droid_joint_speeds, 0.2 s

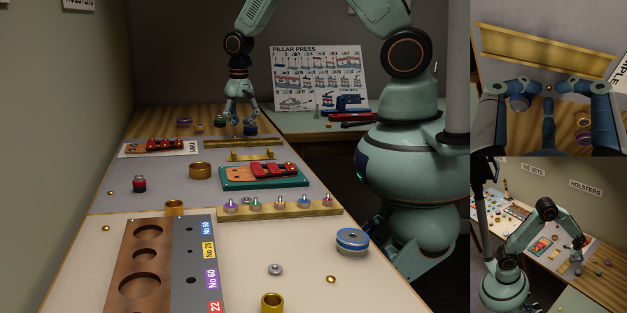R joints 18 28 111 5 33 -19, 423 -141 57, 0 0 -100, 100 -4 0, 24, tips 0 -20 132, 17 10 133, -17 10 133. Torso joints 272. Base. Camera 271 1074 379, 13 -93 -33, -99 -13 0

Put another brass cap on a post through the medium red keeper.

[0.17, 0.37, -0.34, 0.01, -0.04, -0.07, 0.83, 0.000, 0.000, 0.000, 0.000, 0.000, 0.000, 0.000, 0.000, 0.000, 0.000, 0.000, 0.000, 0.00]
